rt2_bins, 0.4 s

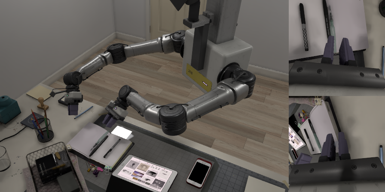R 712 -188 107, 31 60 -74, 29 -80 -53, 11. L 587 -38 100, 74 13 -66, 29 -94 15, 15. Base. Camera 889 911 1037, -37 -69 -62, -88 48 -1

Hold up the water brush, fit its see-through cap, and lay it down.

0 128 128 128 128 128 128 255 129 125 123 123 129 172 168 128 128 128
